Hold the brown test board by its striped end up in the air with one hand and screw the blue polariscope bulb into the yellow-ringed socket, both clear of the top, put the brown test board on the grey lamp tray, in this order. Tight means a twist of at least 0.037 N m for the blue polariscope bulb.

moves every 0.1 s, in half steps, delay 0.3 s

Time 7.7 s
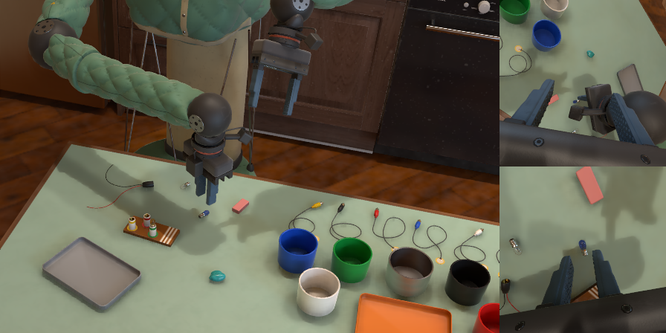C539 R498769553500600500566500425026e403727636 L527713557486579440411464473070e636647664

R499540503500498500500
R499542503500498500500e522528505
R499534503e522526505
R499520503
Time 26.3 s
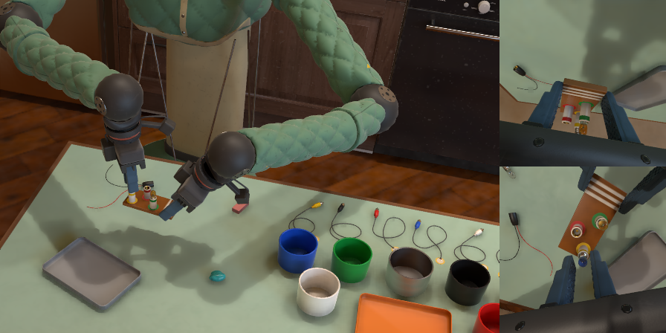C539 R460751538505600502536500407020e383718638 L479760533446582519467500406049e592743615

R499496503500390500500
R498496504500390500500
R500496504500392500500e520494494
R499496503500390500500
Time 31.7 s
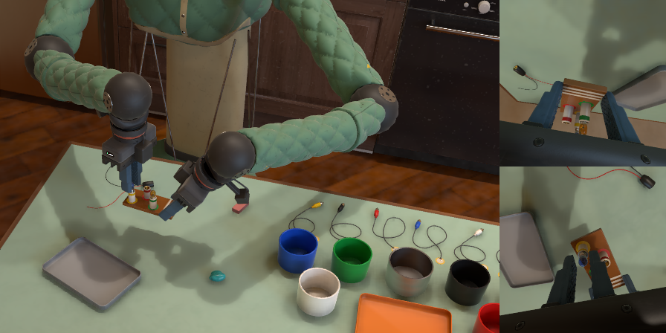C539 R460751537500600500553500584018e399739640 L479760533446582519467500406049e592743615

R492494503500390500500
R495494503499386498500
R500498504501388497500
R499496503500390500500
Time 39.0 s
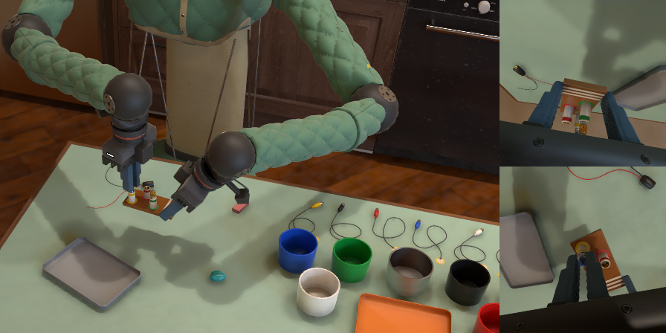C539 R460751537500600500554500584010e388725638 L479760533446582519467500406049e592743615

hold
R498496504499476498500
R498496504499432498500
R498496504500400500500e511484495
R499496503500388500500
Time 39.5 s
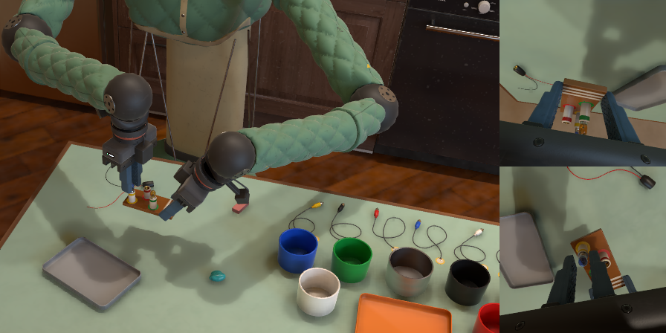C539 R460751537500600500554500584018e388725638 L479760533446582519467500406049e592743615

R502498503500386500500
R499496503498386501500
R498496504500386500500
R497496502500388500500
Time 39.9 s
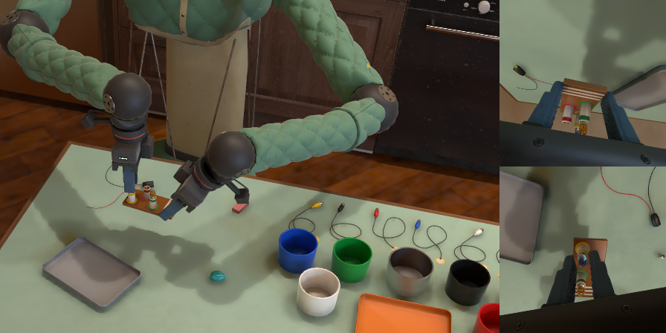C539 R460751538500600500496500600018e386722638 L479760533446582519467500406049e592742615

R499496503499386498500e512492497
R499494503499384498500
R499498503500388500500
R499496503500384500500
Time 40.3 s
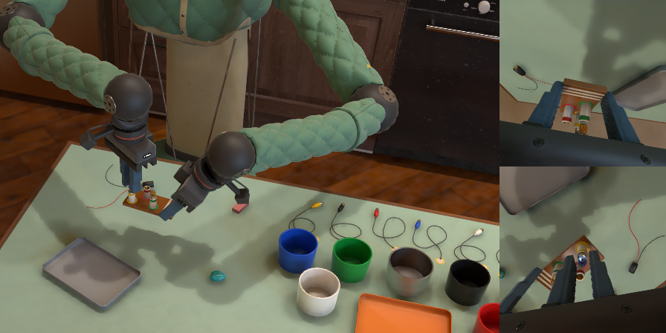C539 R460752538500600500426499567018e384717637 L479760533446582519467500406049e592743615

R500496504500384500500
R498494504500386500500
R499496503500388500500
R499498503500386500500e520496494
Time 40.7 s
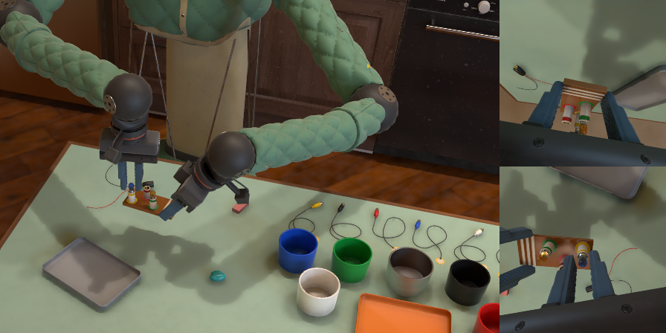C539 R460752537500600500400500492018e383714637 L479760533446582519467500406049e592743615

R499496503499386498500
R498496504499386498500
R498494504500388500500
R499496503500388500500
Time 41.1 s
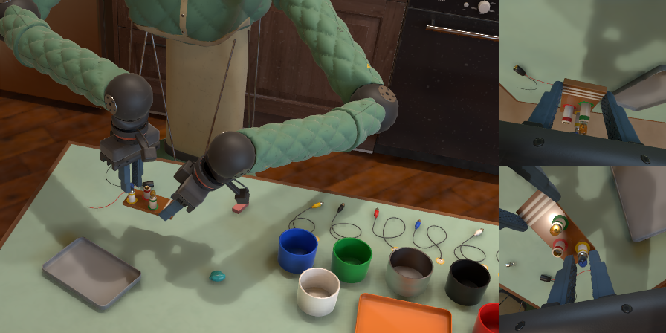C539 R460752537499600500437500422018e382711637 L479760533446582519467500406049e592743615

R499496503500388500500
R498498504500384500500
R498496504500386500500e519504497
R499496503500386500500
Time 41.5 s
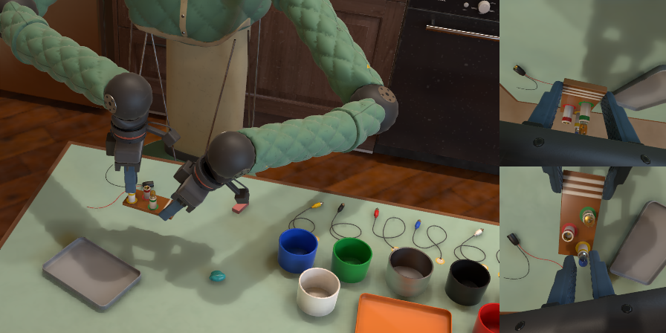C539 R460751538500600500512500401018e381708637 L479760533446582519467500406049e592743615

R499496503500384500500
R499496503500386500500
R499494503500388500500
R499496503500388500500
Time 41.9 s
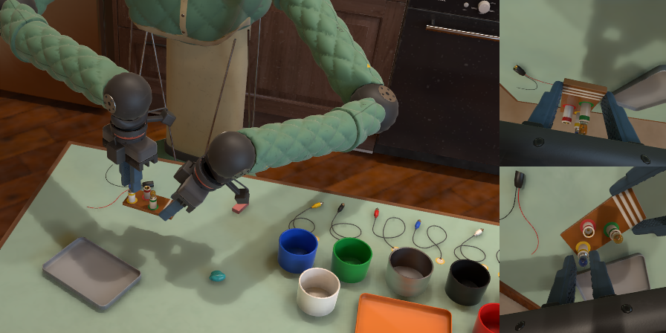C539 R460751538500600500580500440018e381707637 L479760533446582519467500406049e592742615

R498498504500408500500
R498498504500454500500
hold
R499496503
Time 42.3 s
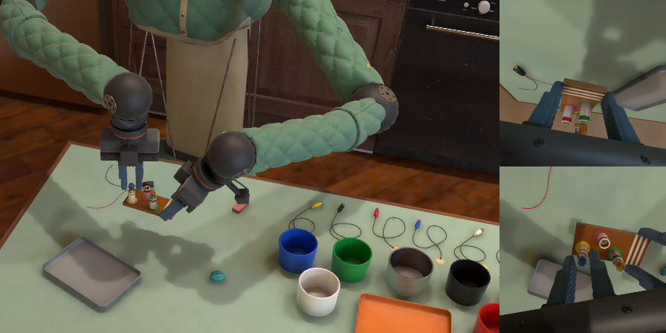C539 R460751538500600500599500517018e381704637 L479760533446582519467500406049e592742615

R499496503500500500500
hold
hold
R499496503500500500489
hold
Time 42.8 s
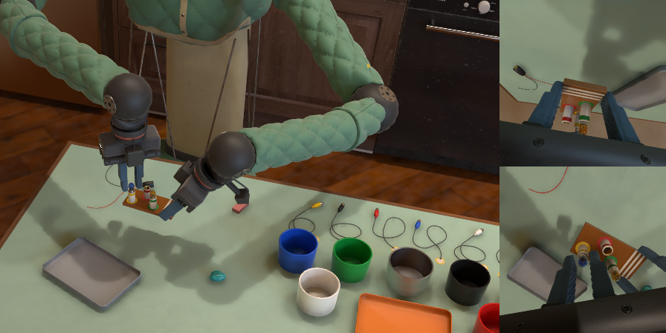C539 R460751538500600500593500537018e380704637 L479760533446582519467500406049e592742615

hold
hold
R498496504500524500500
R498496504500568500500e523516495
R499496503500600500500
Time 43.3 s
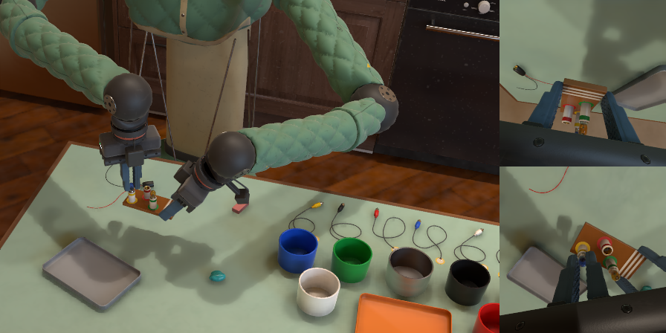C539 R460751538500600500593500537010e381704637 L479760533446582519467500406049e592742615

R499498503500612500500
R499496503498612501500
R498496504498616501500
R498496504500614500500e522522498
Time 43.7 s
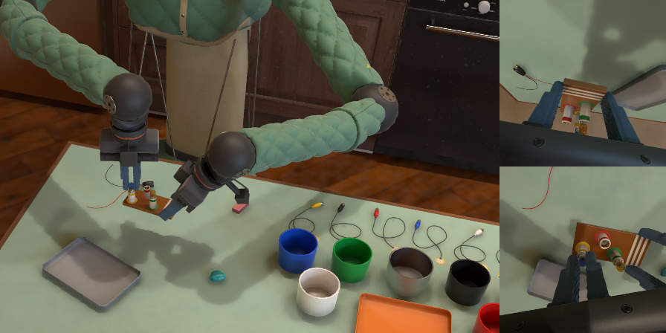C539 R460752538500600501600500497010e381705637 L479760533446582519467500406049e592743615

R499498503500616500500
R499498503500614500500
R499496503500614500500
R498496504500614500500
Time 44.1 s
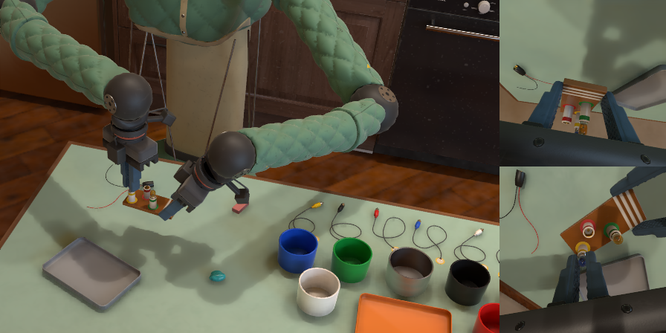C539 R460751538500600500560500420010e381708637 L479760534446582519466500406049e592743615

R498496504500616500500
R499496503498612501500e524518496
R499496503498614501500
R499496503500614500500
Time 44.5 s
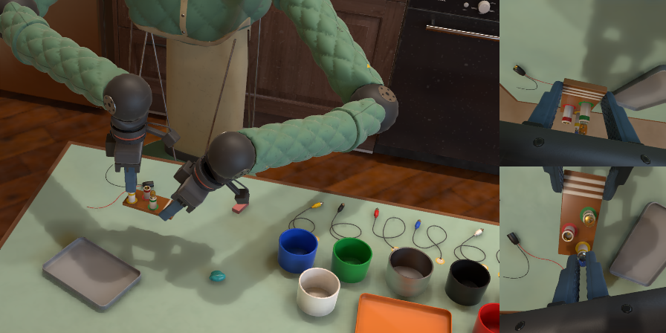C539 R460752538500600501493501400010e382709637 L479760533446582519467500406049e592743615

R499496503500614500500
R498498504500614500500e525524498
R498498504498614501500
R499498503500614500500
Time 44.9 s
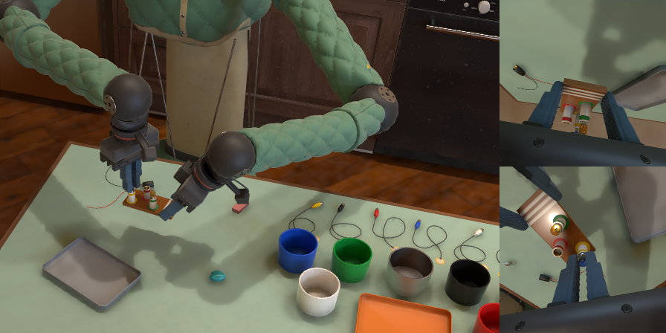C539 R460752537500600500417501444010e382712637 L479760533445582519467500406049e592743615

R499496503500612500500
R500496504500612500500
R499496503500614500500
R499496503500614500500e528524499
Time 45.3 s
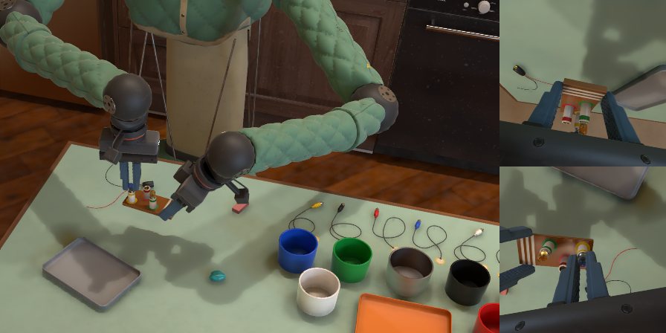C539 R460752537500600500401500511010e383715637 L479760533446582519467500406049e592743615

R499496503500614500500
R498498504500612500500
R498496504500616500500
R498498504500614500500
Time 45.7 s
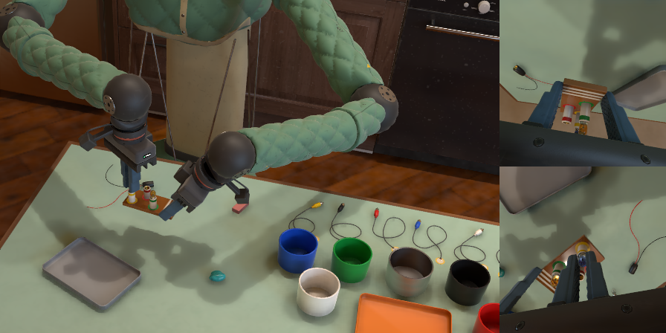C539 R460752537501600500440500580010e384719638 L479760533446582519467500406049e592743615

R499496503500614500500
R499496503500590500500
R499496503500548500500
hold
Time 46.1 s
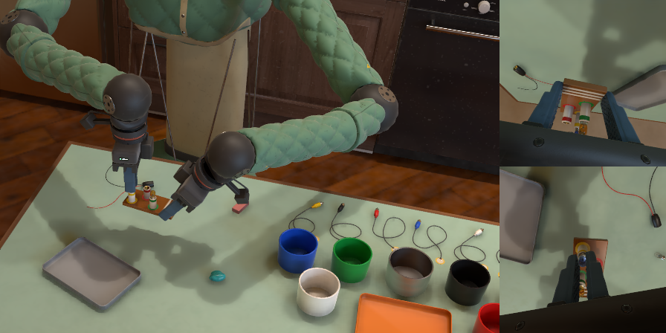C539 R460752538500600500515500599010e386723638 L479760533446582519466500406049e592743615

hold
hold
R499496503500498500508
hold
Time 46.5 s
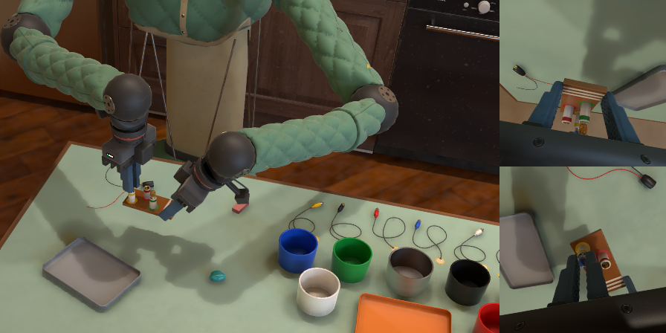C539 R460752537500600500554500584010e387725638 L479760533446582519467500406049e592743615

hold
hold
R499496503500476500500e519498497
R499496503500434500500
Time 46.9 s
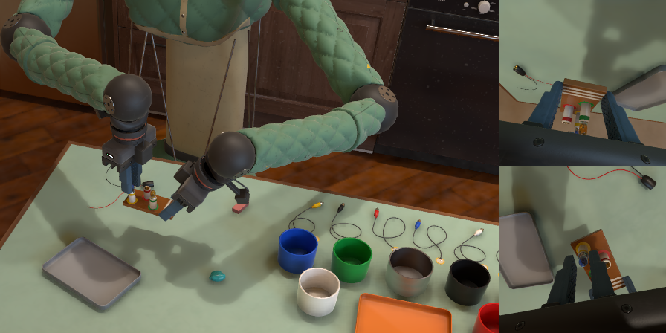C539 R460752537500600500553500585018e387724638 L479760533446582519467500406049e592743615

R500496504500400500500
R498496504500390500500
R498496504499388498500
R498496504499388498500e508488497
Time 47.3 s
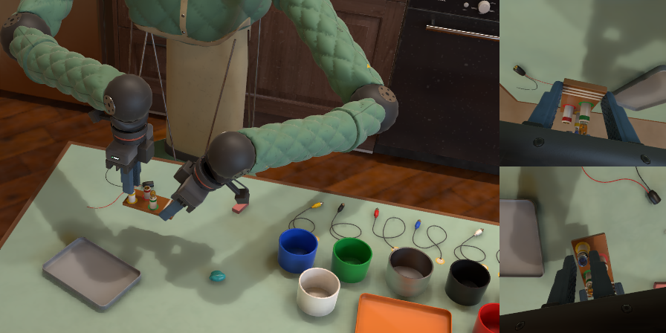C539 R460752537500600500526500597018e387724638 L479760533446582519467500406049e592743615

R499496503500388500500
R499496503500386500500
R499494503500388500500
R498496504499390498500
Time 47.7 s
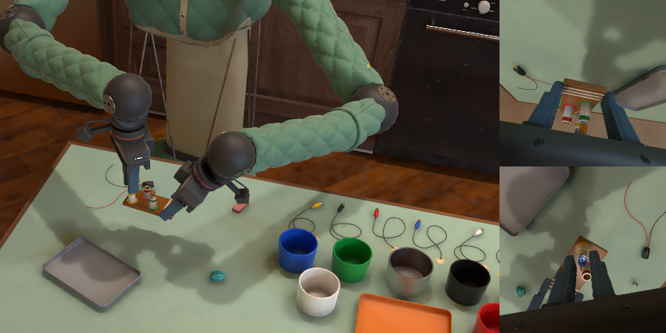C539 R460752538500600500449500586018e385720638 L479760533446582519467500406049e592743615

R499496503499388498500
R499496503500388500500e517490496
R499496503500386500500
R499496503500386500500
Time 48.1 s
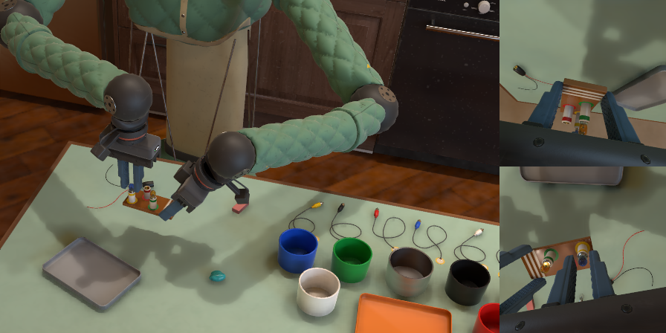C539 R460752538500600500401500514018e383715637 L479760533446582519467500406049e592743615

R499496503499388498500
R499496503499388498500
R498496504500388500500e520496494
R498494504500388500500
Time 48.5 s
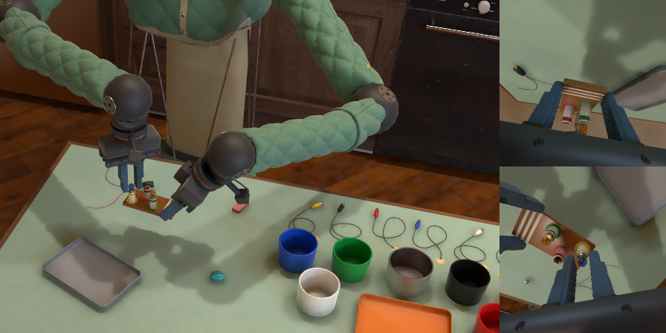C539 R460752537500600500422500438018e382711637 L479760533446582519467500406049e592743615

R499498503500386500500
R499496503500386500500
R499496503500388500500
R498496504500388500500
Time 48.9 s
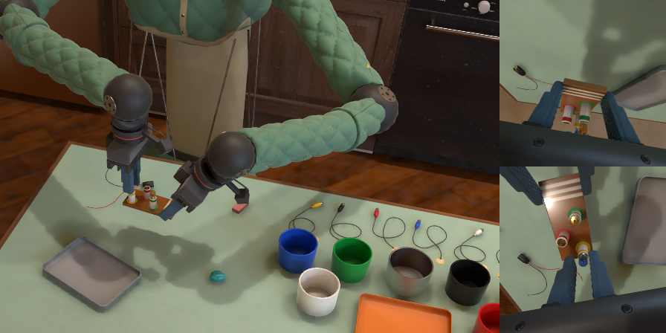C539 R460752538500600500479500402018e382710637 L479760533446582519467500406049e592743615

R498498504500386500500
R499496503499386498500e518502495
R499496503499388498500
R498496504500388500500
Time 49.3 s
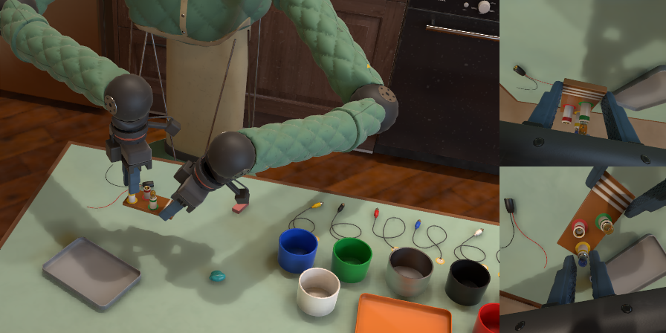C539 R460752538499600500556500417018e381707637 L479760533446582519467500406049e592743615

R498494504500386500500
R499496503500388500500
R499498503500414500500
R499496503500454500500
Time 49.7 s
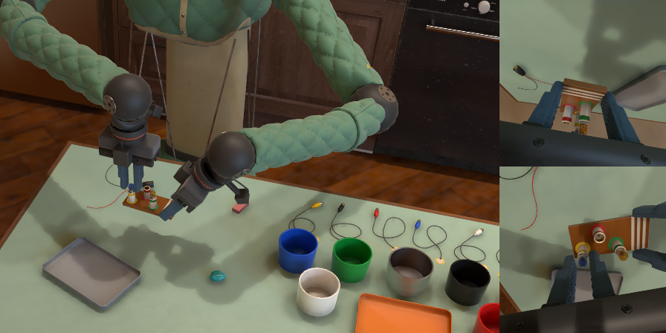C539 R460752538500600500599500483018e380706637 L479760533446582519467500406049e592743615

hold
R499496503500498500500
hold
hold
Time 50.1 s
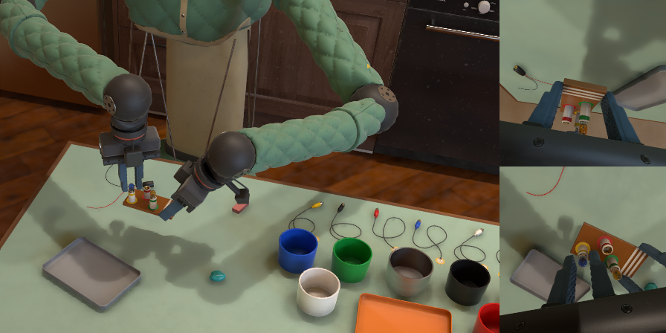C539 R460752538500600500595500532018e380704637 L479760533446582519467500406049e592743615

R498496504500500500489
hold
hold
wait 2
R499496503500500500496
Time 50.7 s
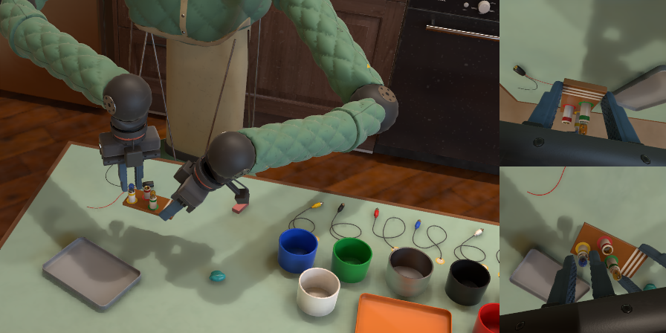C539 R460752538500600500595500533011e380704637 L479760533446582519467500406049e592743615

R499496503500524500500e522516498
R499496503500566500500
R499498503500598500500
R499498503500612500500
R499496503498614501500
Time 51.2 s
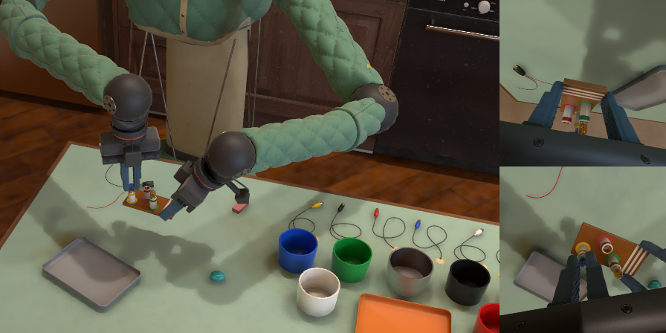C539 R460752538500600500598500521010e381704637 L479760533446582519467500406049e592742615

R499496503497614499500
R499496503499612498500e521520496
R498498504499614498500
R499498503500612500500
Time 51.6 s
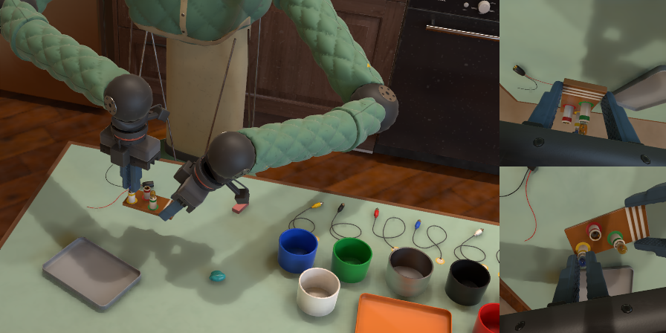C539 R460752538499600500585501447010e381706637 L479760533446582519467500406049e592742615

R499496503500614500500
R499496503500612500500
R498498504500612500500e524524496
R498498504500612500500
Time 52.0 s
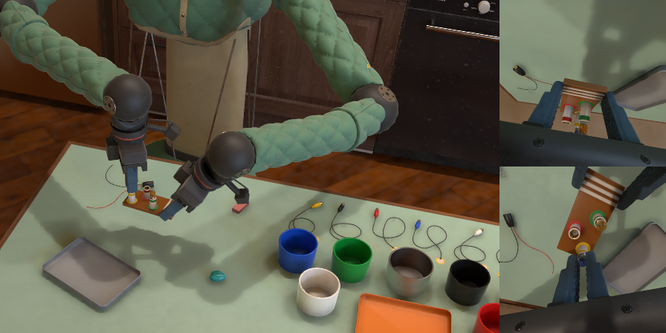C539 R460752537500600500520500402010e381708637 L479760533446582519467500406049e592743615

R498498504500614500500
R499496503498612501500
R499496503501612502500
R499496503501612502500
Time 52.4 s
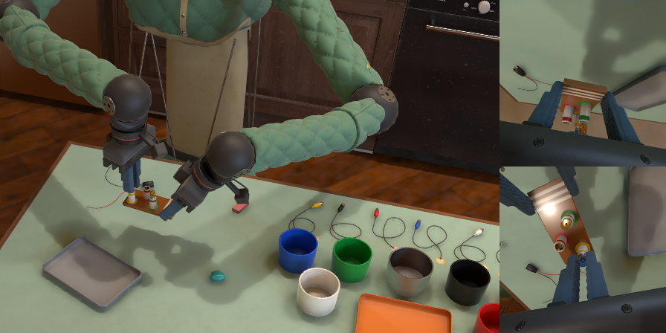C539 R460752538501600500444501417010e382711637 L479760533446582519466500406049e591743615

R498498504500612500500e526520495
R498498504498612501500
R498498504500612500500
R499496503500612500500
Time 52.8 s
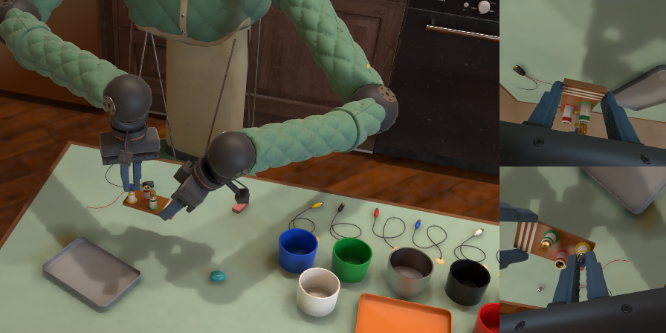C539 R460752537500600500402500483010e383713637 L479760533446582519467500406049e592743615

R500496504500612500500e528520496
R500496504501614502500
R499498503500614500500
R499496503500614500500
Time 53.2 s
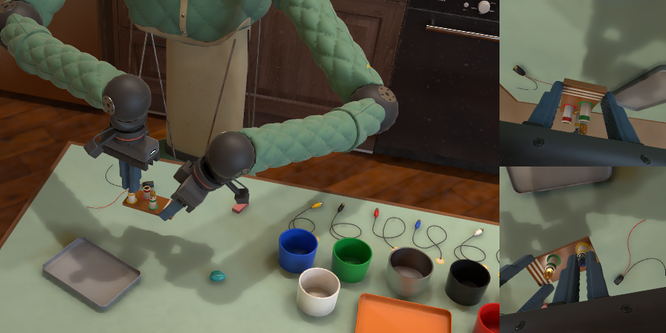C539 R460752537501600500419501558010e383716638 L479760533446582519466500406049e592743615

R498498504500614500500e529524498
R499498503500612500500
R499498503500614500500
R499496503500590500500
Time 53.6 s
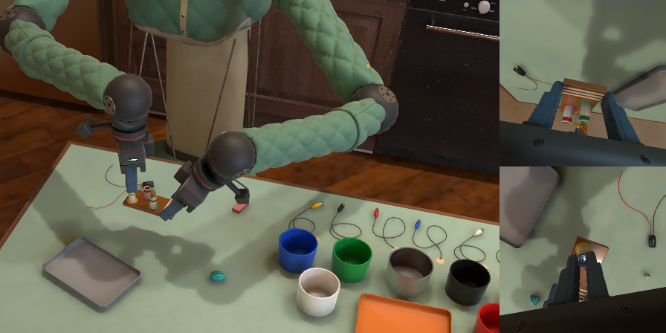C539 R460752538500600500485500599010e385720638 L479760533446582519466500406049e592743615

R500498504500548500500
R499496503
hold
hold
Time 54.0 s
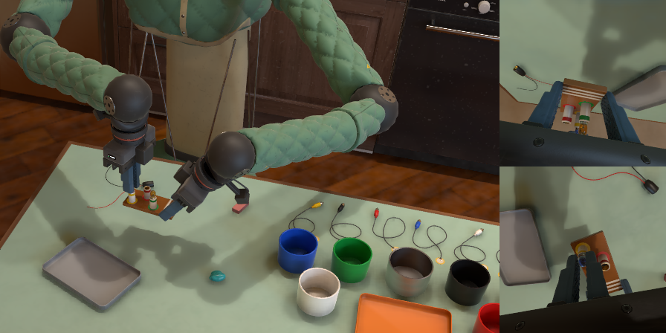C539 R460752538500600500551500586010e387724638 L479760533446582519466500406049e591743615

R499496503499500498512
hold
hold
hold
hold
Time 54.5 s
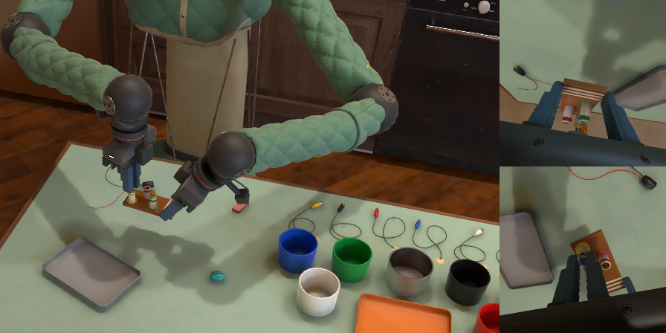C539 R460752538500600500553500585010e387725638 L479760533446582519466500406049e592743615

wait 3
R498486504
R498474504
R496454505498498501500
R489444509497494502500 L498496501
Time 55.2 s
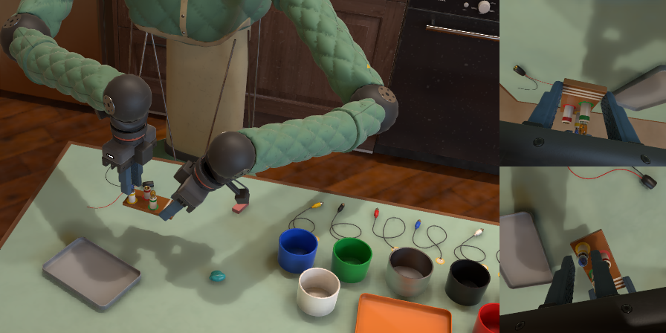C539 R460752537500600500553500585022e387725638 L479760533446582519467500406049e592743615

R474444515491486501500 L491498494500502500500
R459454522487480501500e459498510 L481500481500504500500
R445466526484474501500 L465504463500508500500
R440472529481470500500 L452506448500510500500
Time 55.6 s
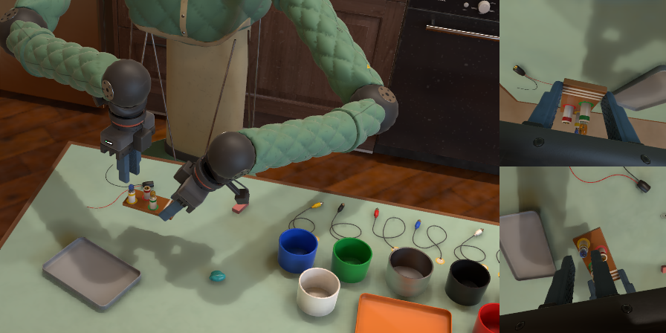C539 R459743538499600498550502586022e386721638 L479760533446582519466500406049e591743615

R439474530479468501500 L444508439499512498500
R440472532479468501500 L441506434497512499500
R441470531481468503500 L442504433498512501500
R441472531479468501500 L442506433498512501500
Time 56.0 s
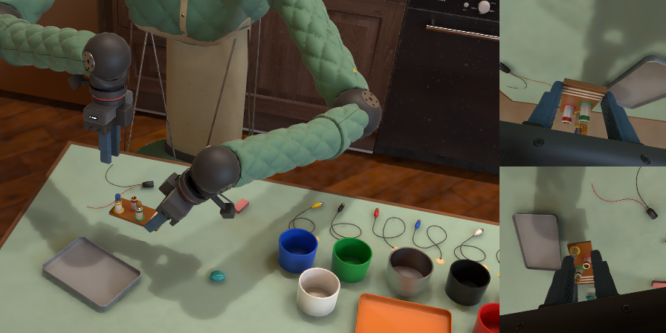C539 R448737543500599485533514593022e371721642 L471762524447581523461501408049e581743610

R443474530479468501500 L444514436497512499500e370470458
R443476530482470502500 L448524441497512499500e371464462
R457480523487478501500 L458534453499512498500
R473486517491486501500 L468540466499512498500
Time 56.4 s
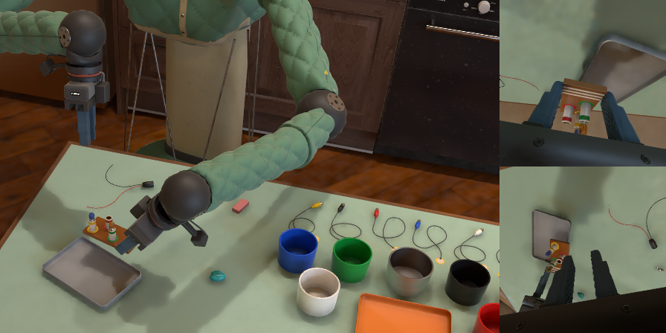C539 R436732549504596471511528595022e354722649 L460764510449581528452500412049e560740601

R489492509496492500500 L484534482497510499500
L493522493498506501500
L497510499
hold
